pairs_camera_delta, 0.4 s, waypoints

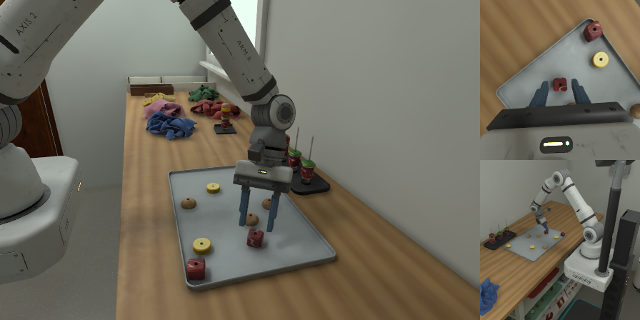R 34 127 573, -14 99 6, -96 -15 22, 46. Base. Camera 412, 4 -91 -42

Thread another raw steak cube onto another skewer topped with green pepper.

position x=-1 y=+29 z=+14 rotation rx=+0.0 ry=-1.4 rz=-0.5
